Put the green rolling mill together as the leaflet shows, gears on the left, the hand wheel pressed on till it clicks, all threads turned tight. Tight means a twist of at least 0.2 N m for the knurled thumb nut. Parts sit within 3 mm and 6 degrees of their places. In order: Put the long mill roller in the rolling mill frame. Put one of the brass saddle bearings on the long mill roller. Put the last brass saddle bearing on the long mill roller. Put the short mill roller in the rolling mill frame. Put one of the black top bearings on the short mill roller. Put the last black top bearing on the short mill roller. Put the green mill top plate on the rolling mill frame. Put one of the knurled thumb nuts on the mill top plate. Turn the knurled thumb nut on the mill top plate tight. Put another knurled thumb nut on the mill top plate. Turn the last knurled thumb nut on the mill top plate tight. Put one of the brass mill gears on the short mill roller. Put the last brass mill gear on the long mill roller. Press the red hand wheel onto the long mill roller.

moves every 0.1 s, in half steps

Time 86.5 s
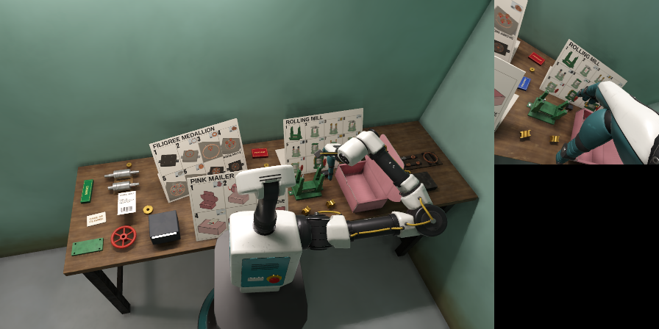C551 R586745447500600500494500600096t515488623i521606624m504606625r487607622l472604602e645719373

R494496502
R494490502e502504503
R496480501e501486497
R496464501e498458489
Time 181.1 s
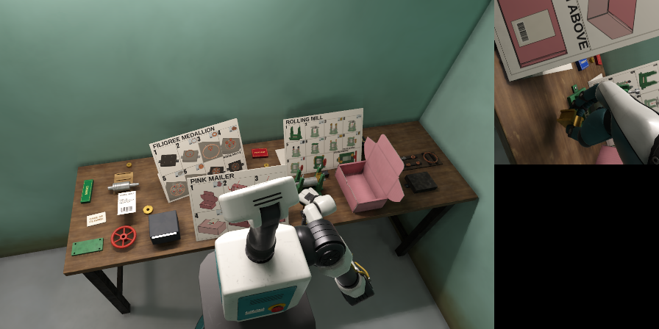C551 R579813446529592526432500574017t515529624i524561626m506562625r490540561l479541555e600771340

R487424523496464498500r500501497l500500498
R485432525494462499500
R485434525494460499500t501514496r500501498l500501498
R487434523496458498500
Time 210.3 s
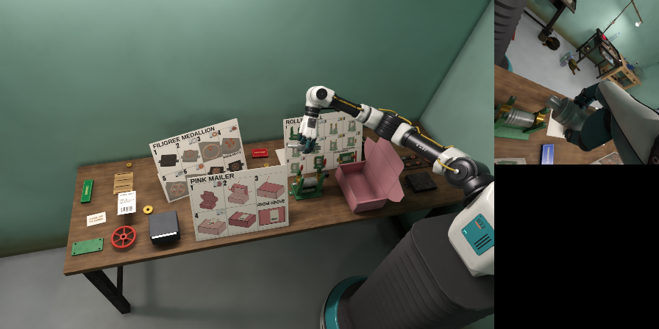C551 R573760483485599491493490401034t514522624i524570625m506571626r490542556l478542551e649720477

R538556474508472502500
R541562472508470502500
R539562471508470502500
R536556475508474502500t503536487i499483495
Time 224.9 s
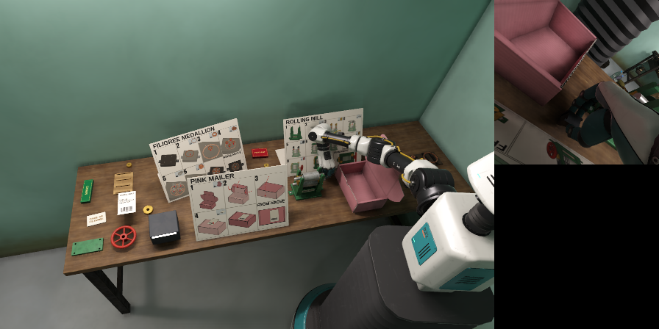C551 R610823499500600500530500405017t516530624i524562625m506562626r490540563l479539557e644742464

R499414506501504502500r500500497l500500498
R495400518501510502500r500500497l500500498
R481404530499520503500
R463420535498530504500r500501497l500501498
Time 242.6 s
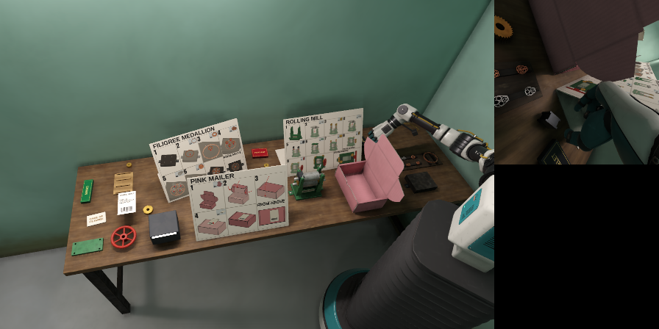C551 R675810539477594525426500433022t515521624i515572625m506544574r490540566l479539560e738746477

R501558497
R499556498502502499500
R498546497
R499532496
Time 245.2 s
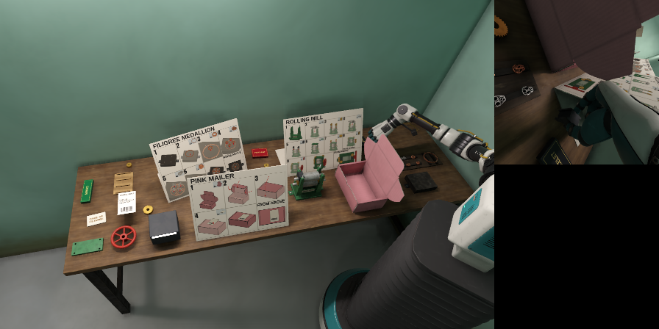C551 R674806540478594526423500436007t515532624i515564625m506544568r490540560l479540554e740745477

R472388512499514503500m500500497r500501497l500501498
R473388513498514501500
R468392507499514503500m500500497l500501498
R458396495499516503500
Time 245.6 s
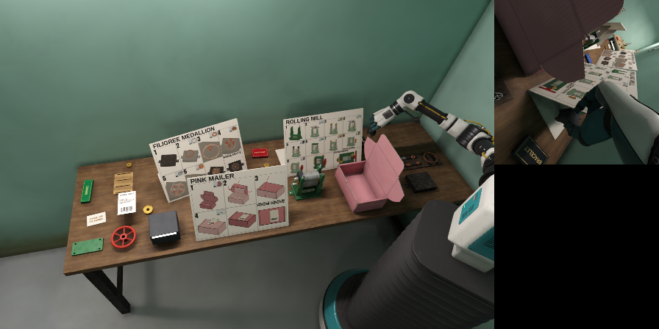C551 R668785542479594528418499443007t515532624i515564625m507544565r490541557l478541552e743736481

R441412477503516505500m500501498r499501499l500501499
R425434464508514504500
R422456459508512504500
R424468467506510506500r500502499
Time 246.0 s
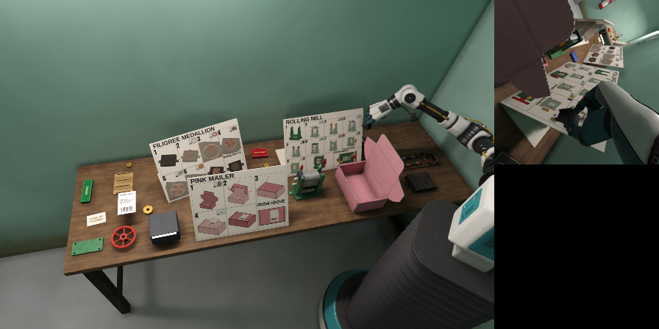C551 R656772537480592533413498451007t515532624i515564625m507545563r490542556l478542551e742736481

R444476478506508506500
hold
R494494494
hold
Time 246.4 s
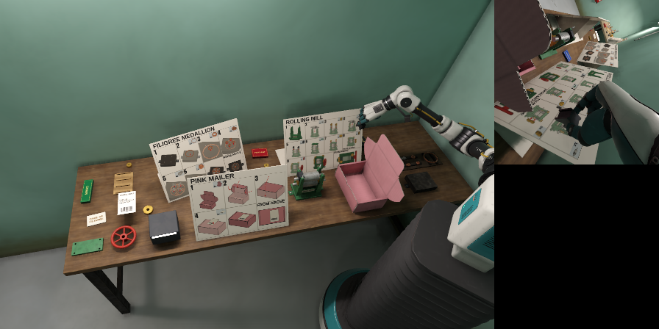C551 R648769535479591536411497455007t515532624i515564625m507545563r490543556l478542551e738741480

hold
hold
hold
hold
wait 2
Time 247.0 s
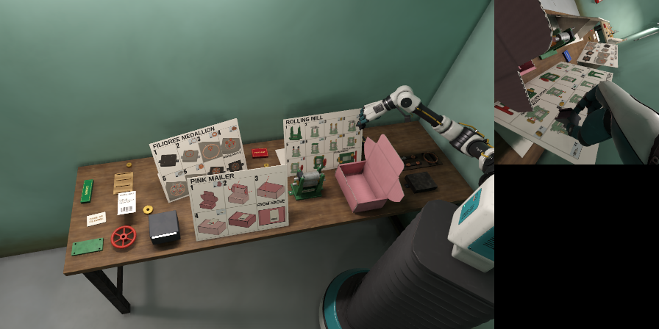C551 R648769535479591536411497454007t515532624i515564625m507545563r490543556l478542551e738741480

B501502499
B503507497
B506515495
B510524492
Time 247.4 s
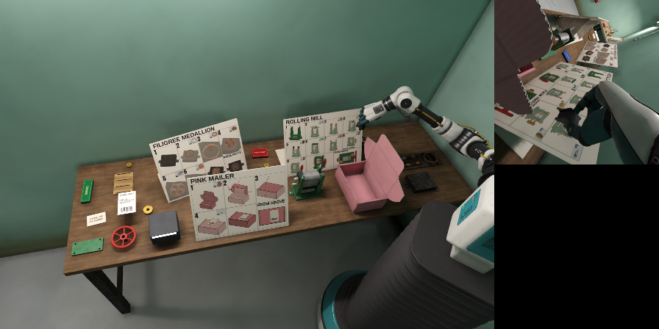C551 R647769533479591536411497455007t515532624i515564625m507545563r490543556l478542551e736741478

R492496491 B514532489
B517539486
B520547484
B523552482
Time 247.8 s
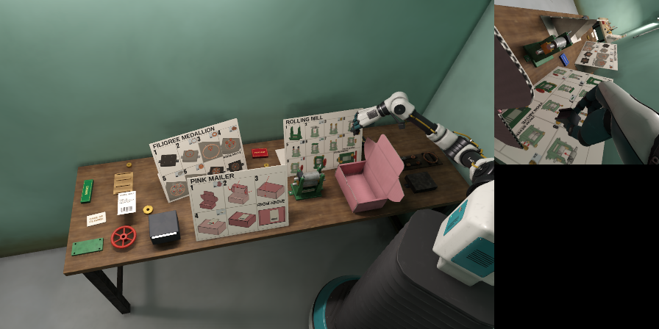C551 R638769524481591537409497459007t515532624i515564625m507545563r490543556l478542551e726741467

B526557480
B527560478
B528564477
B529566477
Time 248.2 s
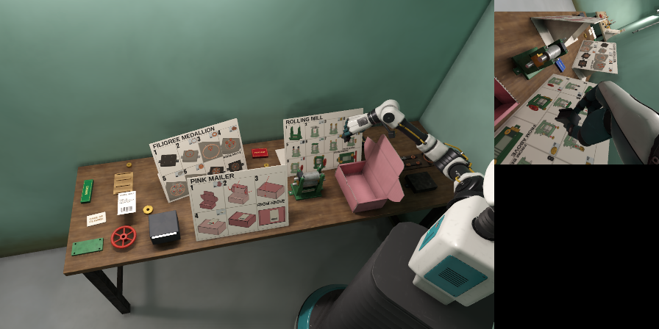C551 R624769512483591538406497465007t515532624i515564625m507545563r490543556l478542551e709741450

B530567477
B529566477
B529565477
B528563478
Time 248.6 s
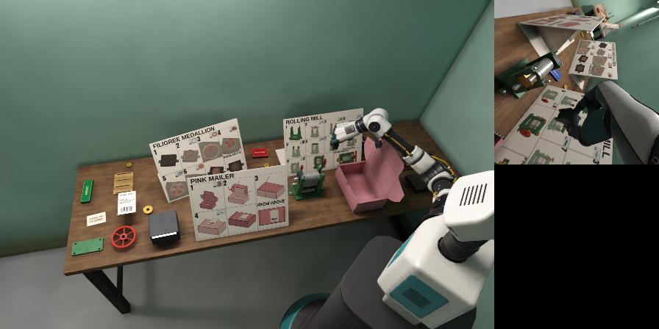C551 R608769500486591539404497471007t515532624i515564625m507545563r490543556l478542551e689741432

B527560479
B524555480
B521549482
B519543485
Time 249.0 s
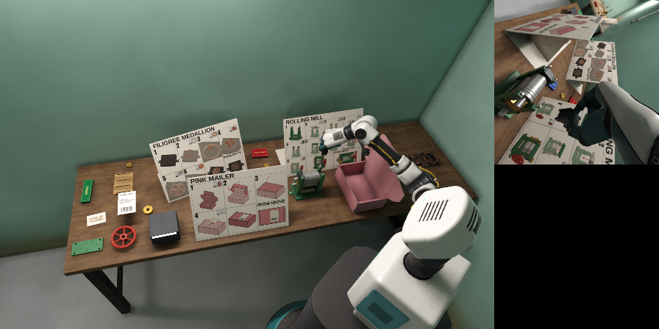C551 R595769491488591540403497477007t515532624i515564625m507545563r490543556l478542551e671741418

B516537487
B512529490
B509521493
R502494496 B505512496
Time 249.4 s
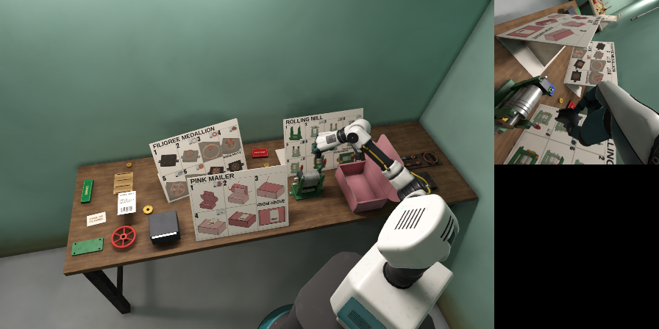C551 R588769487489591540402497479007t515532624i515564625m507545563r490543556l478542551e661741411

hold
hold
hold
hold
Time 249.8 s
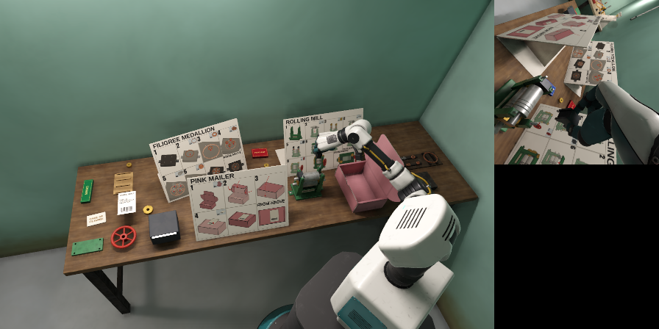C551 R589770487489591540402497480007t515532624i515564625m507545563r490543556l478542551e660741410

hold
hold
hold
hold
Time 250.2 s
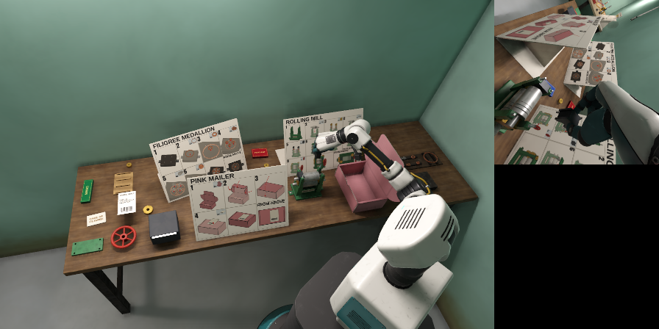C551 R588769487489591540402497480007t515532624i515564625m507545563r490543556l478542551e660741410

hold
hold
Rt500512497i502486496
R503498493
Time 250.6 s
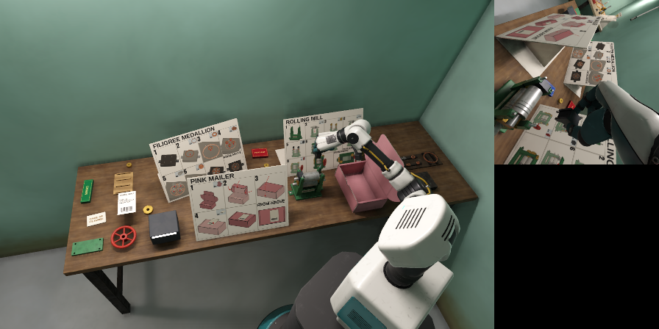C551 R589769487489591540402497480008t515532624i516563625m507545563r490543556l478542551e660741410

R515504480496500498500
R528512467492498496500
R534522460491498494500
R529530464491498494500
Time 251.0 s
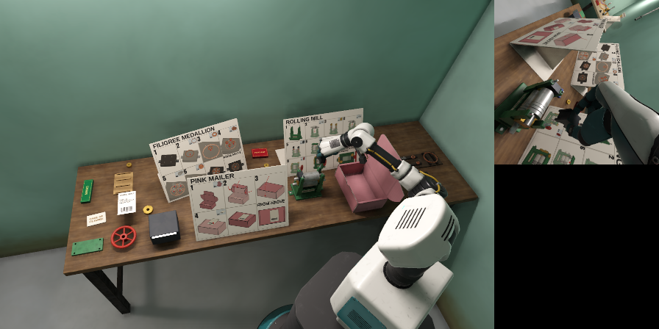C551 R594773481491593536402499479008t515531624i516563625m507545563r490543556l478542551e668735409

R521534474
R510528483496500498500
R504514492t501514496i502487496
hold
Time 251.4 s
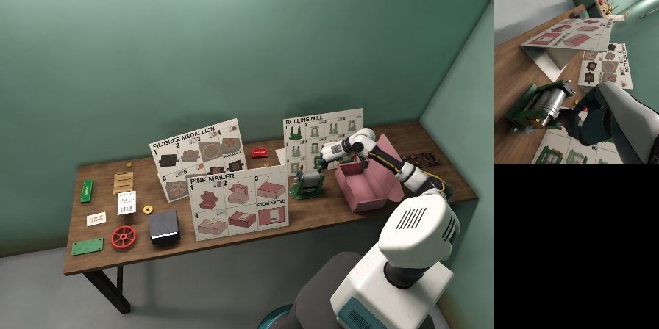C551 R596778479493594534402500479008t515531624i516563625m507545563r490543556l478542551e671733407

hold
hold
R499518498498502501500
R499538498497504502500
R499538498
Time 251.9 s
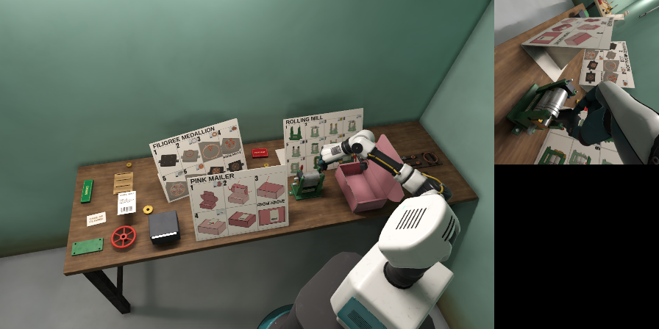C551 R596782479492594533402499480008t515531624i516563625m507545563r490543556l478542551e670736406

R498524501
R499512498
R499512498
R501514497
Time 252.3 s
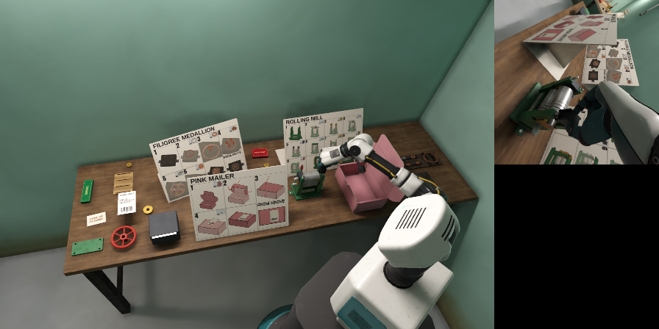C551 R596786479492594532402499480008t515531624i516563625m507545563r490543556l478542551e669740405

R498520497
R498522497
R499522498
R499522498
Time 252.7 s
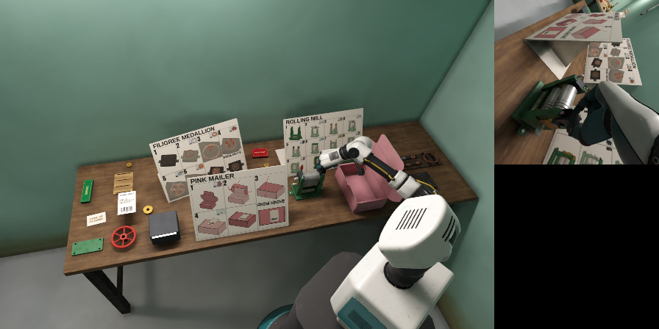C551 R596790479492594533402499480008t514531624i516563625m507545563r490543556l478542551e667743404

R498524497
R496516498499500498500t504514496i502488496
hold
hold
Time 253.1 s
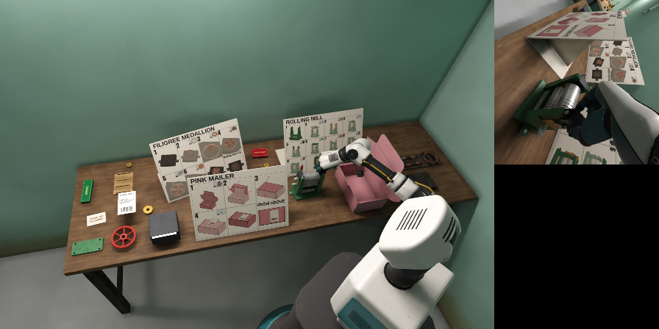C551 R596792479493594533402499480008t514531624i516562625m507545563r490543556l478542551e666745404

R499506498
hold
R499502498
R498498497
R498494497500500500500
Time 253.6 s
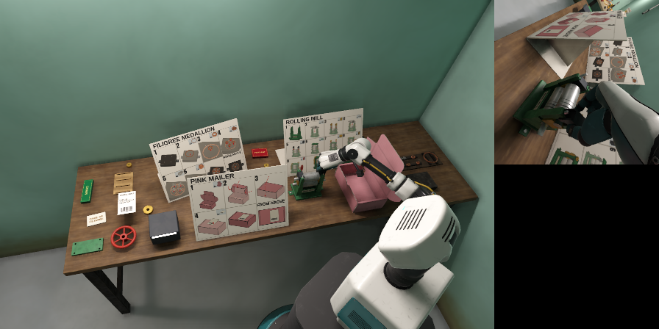C551 R596792479493594533402499480008t514530624i516562624m507545563r490543556l478542551e666744404

R496494498
hold
R495496496
R495500496i501490497
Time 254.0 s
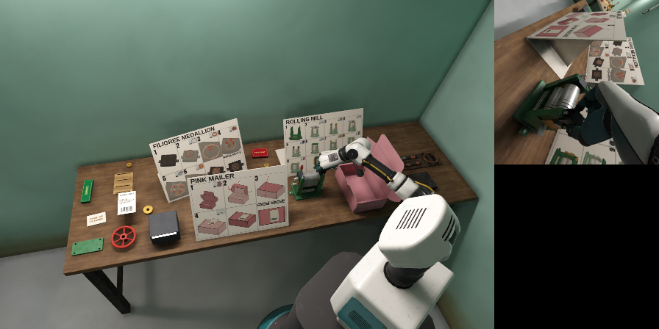C551 R596792479493594533402499480008t515530625i516562624m507545563r490543556l478542551e666744404

R498504497
R498506497
R496510498
R496510498
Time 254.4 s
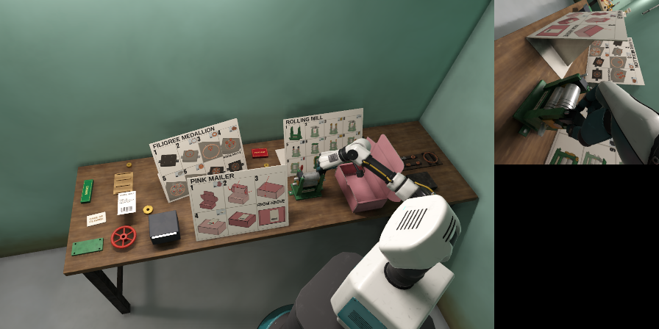C551 R596793479493594533402499480008t514530625i515562624m507545563r490543556l478542551e666745404

hold
hold
R498498497
R498492497500500500500
R496490498t504515495
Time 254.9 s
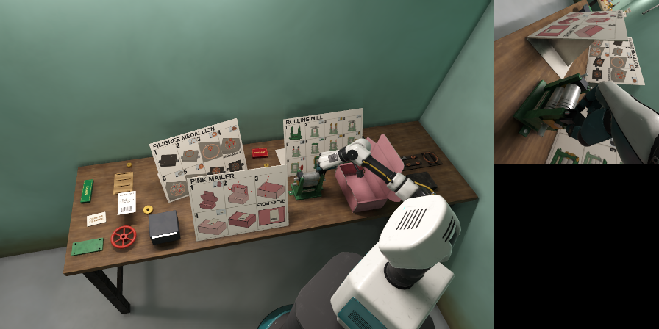C551 R596793479493594533402499480008t515530625i515562624m507545563r490543556l478542551e666744404

R495490496
R495492496
hold
R496498498
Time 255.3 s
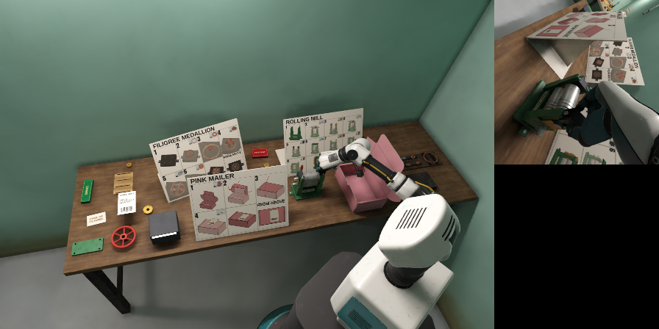C551 R596792479493594533402499480008t515530624i516562625m507545563r490543556l478542551e667744404

R496500498
R496504498
R497504495
R498506497
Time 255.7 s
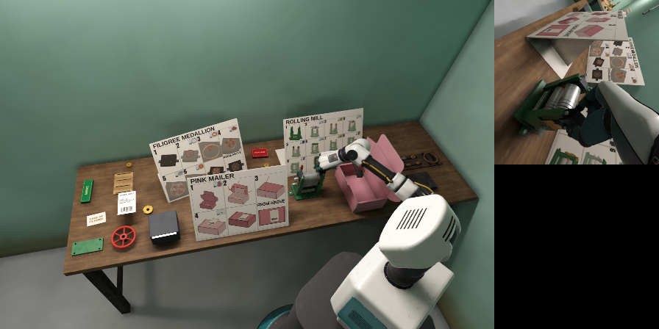C551 R596793479493594534402499480008t515530624i516562624m507545563r490543556l478542551e666745404

R496508498
R496508498
hold
hold
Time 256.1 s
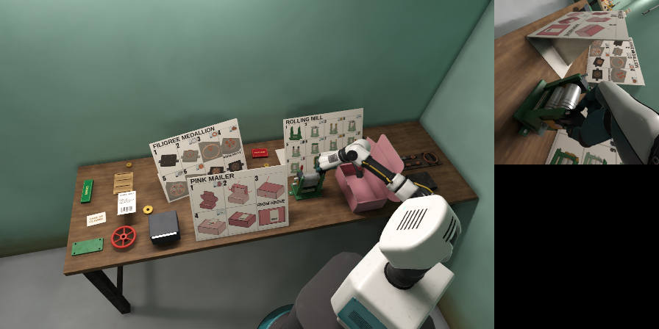C551 R596793479492594534402499480008t515530624i516562624m507545563r490543556l478542551e666745403

R498498497t502508498i500496499
R498494497t499500500i500499500
R499492498500500500500t500498500i500502500
Rt500496500i500504500
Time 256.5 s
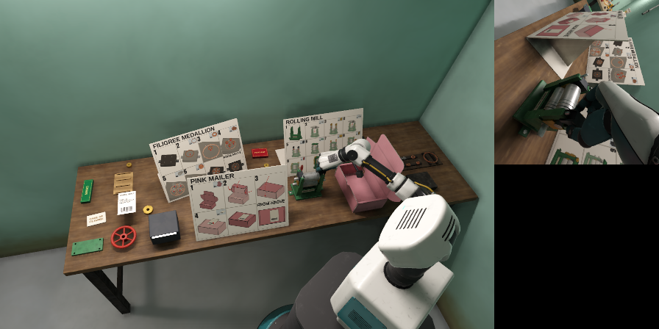C551 R596793479492594533402499480011t514528624i515563625m507545563r490543556l478542551e666744404

Rt501490500i500512501m500500502r500499502l500499501
R498496497499500503500t501484500i500515501m500497504r500496503l500500503
R499498496499498513500t501489500m500498508r500499505l500499504
R501498497498498526500t500495500m500499508r500499504l501497504
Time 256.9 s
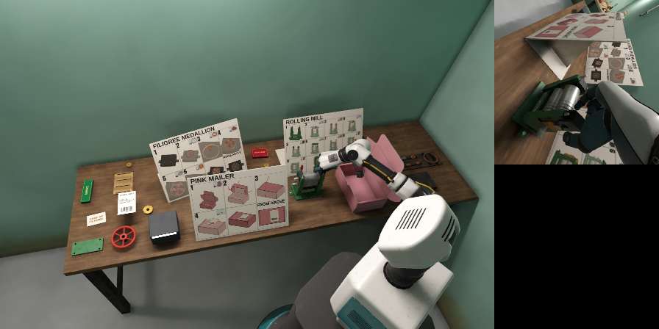C551 R595793478489594533402496480030t515514624i515577625m507543567r490540559l478541554e668743404

R503498498499498534500r500502505l501498505
R502498496499498537500m500501504r500499505
R505504497499500537500r500499504
R506508498496502537500i500501500l500500502
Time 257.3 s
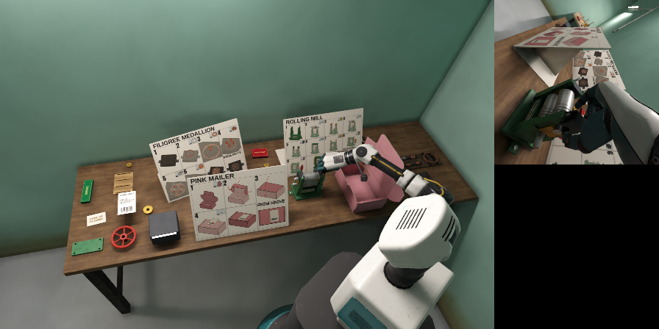C551 R595793478468589532406473479032t515514624i515579625m507543573r490540565l478539558e673737404

R509512499496502537500r500500501
R507512500497502536500
R507510500499502534500
R504508499499502527500
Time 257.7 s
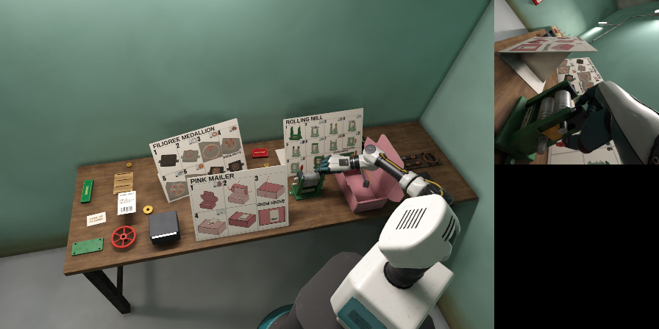C551 R597795479448580531415451481032t515514624i515579625m507544574r490540566l478539560e672739403

R498506497500500517500
R491504494m500500501
R487504495
R486504493
